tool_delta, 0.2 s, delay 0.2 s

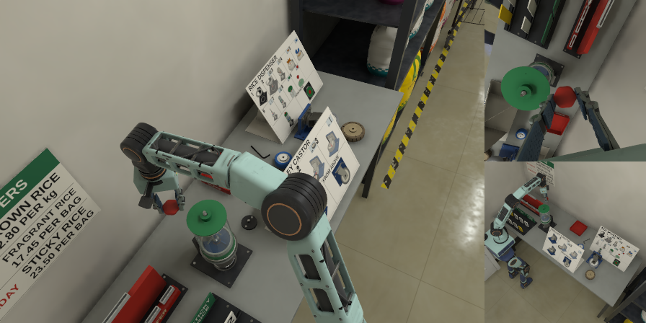R -311 818 513, -9 99 6, -99 -8 -14, 44. Base. Camera 2046, -11 78 61, 99 13 0

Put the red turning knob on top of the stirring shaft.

R520423470505509479496
